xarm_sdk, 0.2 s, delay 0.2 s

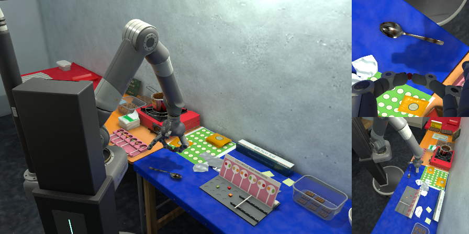R 417 -229 87, 1 5 -100, 18 98 5, 7, tips 0 -17 157, 30 113 166, 0 13 160, -30 113 166. Base. Camera -798 -481 917, 87 17 -46, 19 -98 -1
arm.set_servo_cartesian([417.3, -229.4, 86.9, 177.3, 0.0, 169.8])
arm.set_gripper_position(37)
arm.move_thumb(0.0, -17.5, 157.5)
arm.move_index(30.3, 113.3, 165.9)
arm.move_middle(0.0, 12.5, 159.9)
arm.move_ring(-30.3, 112.7, 166.3)
base.move(0.0, 0.0, 0.0)

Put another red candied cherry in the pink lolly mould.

arm.set_servo_cartesian([470.5, -148.1, 86.8, 176.6, -0.1, 165.0])
arm.set_gripper_position(20)
arm.move_thumb(0.0, -16.7, 156.9)
arm.move_index(30.3, 113.0, 166.1)
arm.move_middle(0.0, 11.2, 158.9)
arm.move_ring(-30.3, 113.3, 166.0)
base.move(0.0, -0.1, 0.0)
